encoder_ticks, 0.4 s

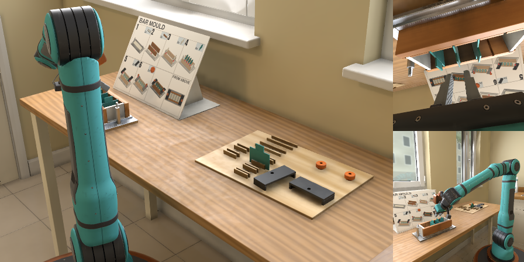R joints -84 -8 122 -53 65 102, 273 499 896, 73 8 -68, -10 99 0, 22. Camera -245 -1209 1561, 41 80 -43, 88 -47 -3
1089,1960,3440,1448,2791,3206,22

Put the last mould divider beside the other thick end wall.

1163,1897,3469,1469,2870,3229,22
